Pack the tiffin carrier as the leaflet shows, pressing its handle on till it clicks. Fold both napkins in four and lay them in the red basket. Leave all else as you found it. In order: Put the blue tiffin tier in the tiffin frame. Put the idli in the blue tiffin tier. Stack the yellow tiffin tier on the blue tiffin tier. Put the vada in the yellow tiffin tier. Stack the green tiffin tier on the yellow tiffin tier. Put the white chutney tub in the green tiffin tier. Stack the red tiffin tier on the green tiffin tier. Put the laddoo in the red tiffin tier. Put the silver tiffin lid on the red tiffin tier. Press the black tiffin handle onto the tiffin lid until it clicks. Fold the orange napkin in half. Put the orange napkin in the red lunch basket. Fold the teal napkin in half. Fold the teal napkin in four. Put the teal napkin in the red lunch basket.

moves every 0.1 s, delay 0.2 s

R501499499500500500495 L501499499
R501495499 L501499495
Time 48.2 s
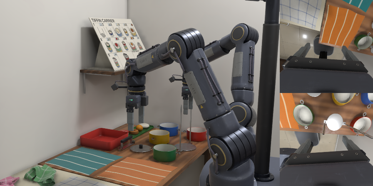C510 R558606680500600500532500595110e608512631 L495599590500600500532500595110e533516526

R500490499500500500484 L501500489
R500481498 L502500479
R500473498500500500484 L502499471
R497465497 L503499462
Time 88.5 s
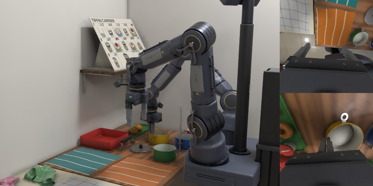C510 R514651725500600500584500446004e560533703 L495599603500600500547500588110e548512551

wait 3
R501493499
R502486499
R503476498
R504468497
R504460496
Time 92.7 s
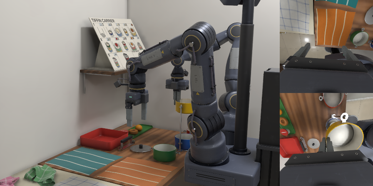C510 R546603703500600500587500451004e616511692 L495599603500600500547500588110e547512552

hold
R501501500
R501504500
R501508499
R501511499
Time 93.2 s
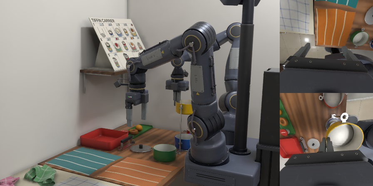C510 R546604703500600500587500451004e615511692 L495599603500600500547500588110e547512552

R501514499
R501517500
R501518500
R501518499
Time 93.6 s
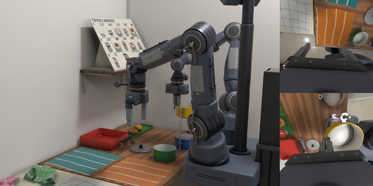C510 R546610703500600500587500451004e612510692 L495599603500600500547500588110e548512552

R501517499
R502518499
R502518500
R501517500
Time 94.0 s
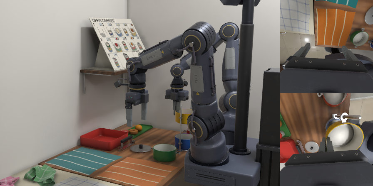C510 R546618702500600500587500451004e606510692 L495599603500600500547500588110e548512552

R501518500
R501517499
R501517499
R501517499499500501500
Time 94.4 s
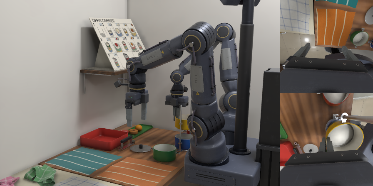C510 R546626703500600500587500451004e600511692 L495599603500600500547500588110e548512552

R501515500
R501512500
R501508499
R501505499
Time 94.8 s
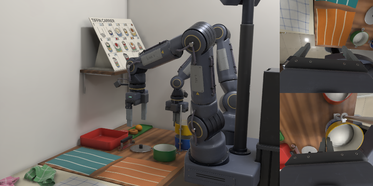C510 R546632703499600499587500451004e594512693 L495599603500600500547500588110e548512552

R501502500
R501500500
hold
hold
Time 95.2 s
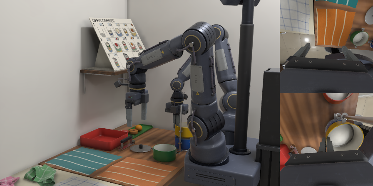C510 R546634703499600500587500451004e592513693 L495599603500600500547500588110e548512552

hold
R501500499
R501501499
R501503500
R501503500500500499500
R501503500
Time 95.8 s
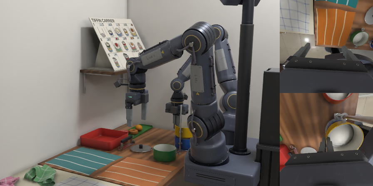C510 R546634703499600500587500451004e592513693 L495599603500600500547500588110e548512552

R501502499
R501502499
R501503499
R501503500
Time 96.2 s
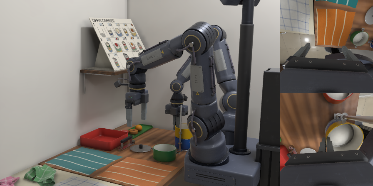C510 R546636702500600500587500451004e590513693 L495599603500600500547500588110e548512552

R501503500501500500500
R501503500
R501503499
R501499499
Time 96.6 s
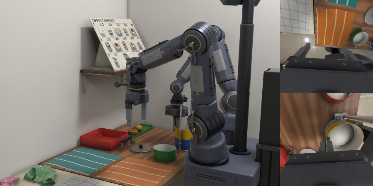C510 R546637703500600500587500451004e589513693 L495599603500600500547500588110e548512552

hold
hold
hold
hold
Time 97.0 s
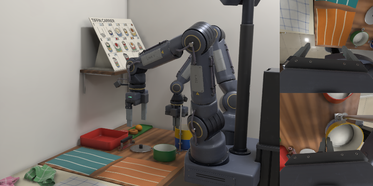C510 R546637702500600500587500451004e589513693 L495599603500600500547500588110e547512552

hold
R501500500500500500518
hold
hold
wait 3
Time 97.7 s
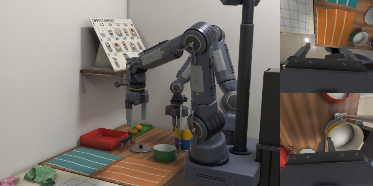C510 R546637702500600500587500451022e589513693 L495599603500600500547500588110e548512552

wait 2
R501494500
R501487500
R500478501
R497473503500501500507
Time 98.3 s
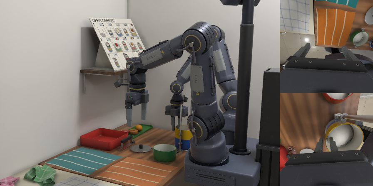C510 R546636703500600500587500451022e591513693 L495599603500600500547500588110e548512552

R487477510500503500500
R476485519500506500514
R470494525500508500500
R468500526500509500513
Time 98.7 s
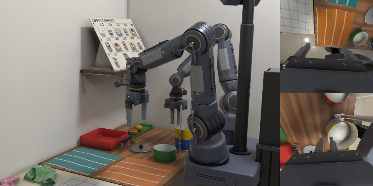C510 R542627705500600500586500448023e594512693 L496599603500600500547500588110e548512552

R468505527500511500500
R469509527500512500506
R471512527500514501500
R471516528500515501505
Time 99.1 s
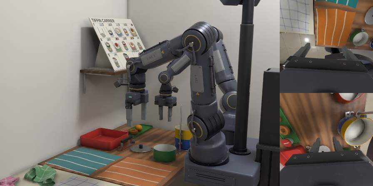C510 R529627716501600500577499437049e581517695 L495599603500600500547500588110e548512552

R473518528501516501500
R474518527501516500506
R473518527500516500500
R472518528500516501504
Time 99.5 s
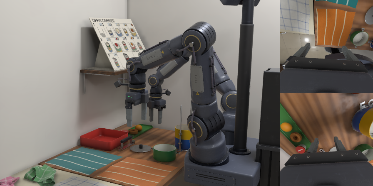C510 R517634728500600500562500422060e567525699 L495599603500600500547500588110e548512551

R471517528500515501500
R471514527501513501500
R470512527501511500500
R469510526500509500504
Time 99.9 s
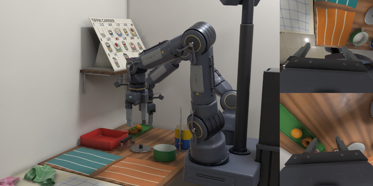C510 R505641739500600499544499410064e555537704 L495599603500600500547500588110e548512551

R473508523500508501500
R478506519501507501500
R484504513501505501500
R490502508
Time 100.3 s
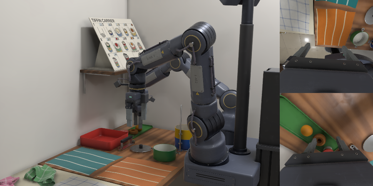C510 R493645749500600500531499405068e547550708 L495599603500600500547500588110e548512551

R496500504500501500500
hold
hold
hold
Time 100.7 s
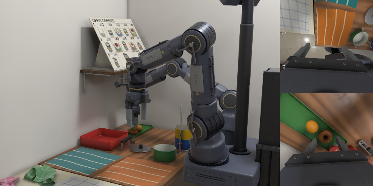C510 R489646752500600500528500404068e545554709 L495599603500600500547500588110e548512551

R500501500
R500504501
R499507501
R499508502500500501500
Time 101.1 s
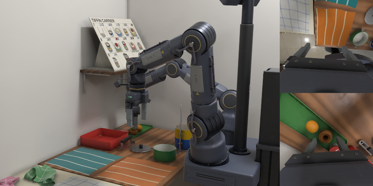C510 R489647753500600500528500404068e545555709 L495599603500600500547500588110e548512551

R499511501
R500513501
R500512500
R501509500
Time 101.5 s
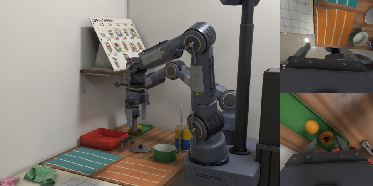C510 R488652753500600500528500404068e544558710 L495599603500600500547500588110e548512551

R501506500
R501504499
hold
R501500499
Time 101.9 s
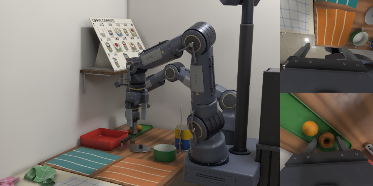C510 R488655754500600500528500404068e543560711 L495599603500600500547500588110e548512551

hold
hold
R501499500501500500497
R501499500501500500496
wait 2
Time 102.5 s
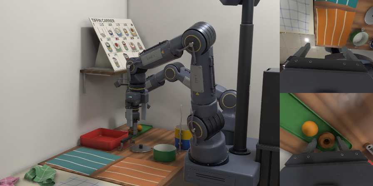C510 R488655753500600501528501404068e543560710 L495599603500600500547500588110e548512551

R501499500500500500497
hold
R501500499500500500497
hold
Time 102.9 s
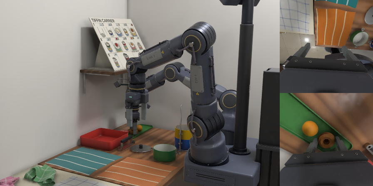C510 R488655753500600501528501404061e543560710 L495599603500600500547500588110e548512551

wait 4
R501496499
R501492499
R501485499
R503481498499500500497
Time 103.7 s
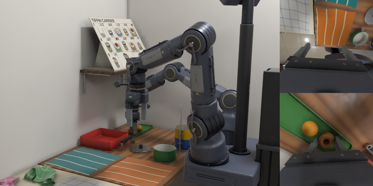C510 R488655753500600500528500404059e543559710 L495599603500600500547500588110e548512551

R507477493499499500496
R512479487499497500509
R517483482500495500500
R521490479500495500497
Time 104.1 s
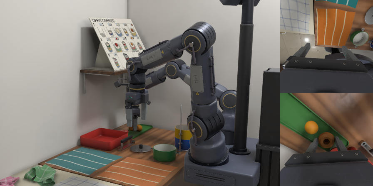C510 R490647751500600500529500404058e546552708 L495599603500600500547500588110e548512551

R522493476500494500496
R523493476500494500509e516475493
R523492477500494500500
R522491477500494500497
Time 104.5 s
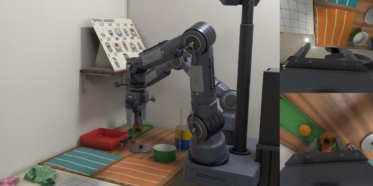C510 R498643743500600500536500407057e552540704 L495599603500600500547500588110e548512551

R522489477500494500500
R521488477500494500500
R521487478499495500509
R521486479499495499500
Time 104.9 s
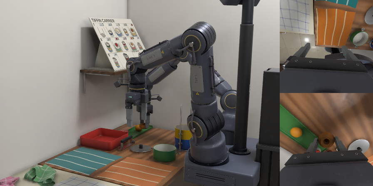C510 R507640733499600500544500410057e560530700 L495599603500600500547500588110e548512552

R521484479500495499500
R521483479500495500497
R521483479500495500496
R521484480500495500509
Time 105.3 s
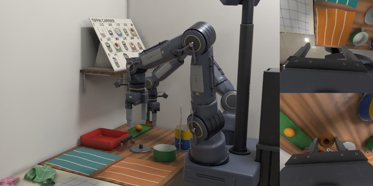C510 R515634725500600500551500414057e568523696 L495599603500600500547500588110e548512552

R522485479500495499500
R523487480500495499497
R525489481500497500509
R526492482499498500500
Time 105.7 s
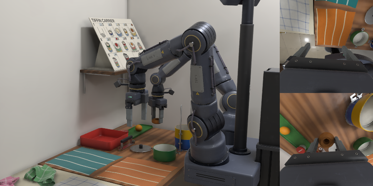C510 R524628716500600500557500418056e578516692 L495599603500600500547500588110e548512552

R527494482
R527496483
R529498483
R529499484
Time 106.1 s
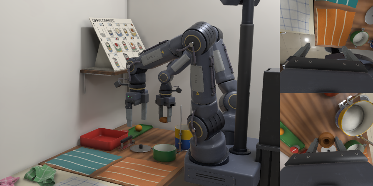C510 R534625709500600499559499419056e589512690 L495599603500600500547500588110e548512552

R529499484
R529499484500502500500
R528500484500506500500
R527502485500510500500
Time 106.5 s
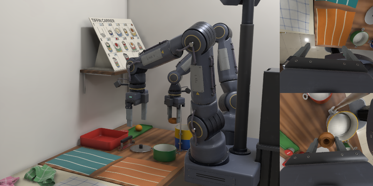C510 R546625703500600499559499419057e601510689 L495599603500600500547500588110e548512552

R523507488500511500500
R519513490500509500500
R511521494500505499500
R505525497
